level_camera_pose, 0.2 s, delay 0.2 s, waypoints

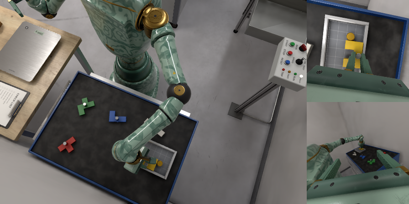R -485 679 638, 60 7 -79, -80 4 -60, 110. L -34 963 31, 32 93 -19, -48 -1 -88, 15. Base. Camera 1963, 0 95 32, 100 0 0
R379670409560507421420504440110 L492741258532593481452499412015 B500500500

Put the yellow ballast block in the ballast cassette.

R379670410 L492742258532593482452500412000
